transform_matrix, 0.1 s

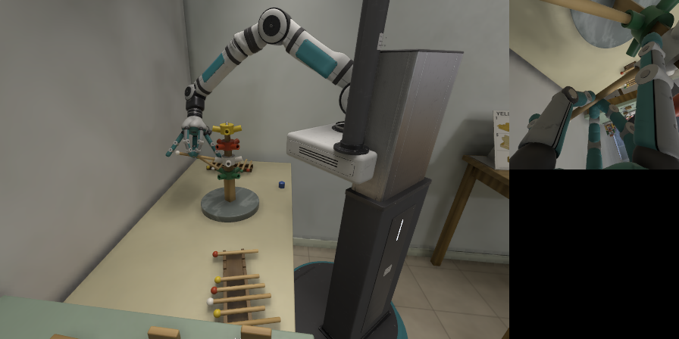R 460 429 239, -48 31 -82, -77 31 56, 6, tips 0 -11 145, 100 -32 140, 6 9 145, -6 10 146, -100 -32 140. Base. Camera -415 747 576, 75 -52 -41, -57 -82 0
matrix: -0.431 -0.767 -0.475 0.460 -0.898 0.312 0.310 0.429 -0.090 0.560 -0.823 0.239; gripper: 0.006; thumb: 0.000 -0.011 0.145; index: 0.100 -0.032 0.140; middle: 0.006 0.009 0.145; ring: -0.006 0.010 0.146; little: -0.100 -0.032 0.140
base: 0.000 0.000 0.000

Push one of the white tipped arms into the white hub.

matrix: -0.431 -0.767 -0.475 0.457 -0.898 0.312 0.309 0.426 -0.089 0.560 -0.824 0.238; gripper: 0.017; thumb: 0.000 0.018 0.122; middle: -0.007 -0.014 0.125; ring: 0.006 -0.016 0.125; little: -0.101 -0.032 0.139
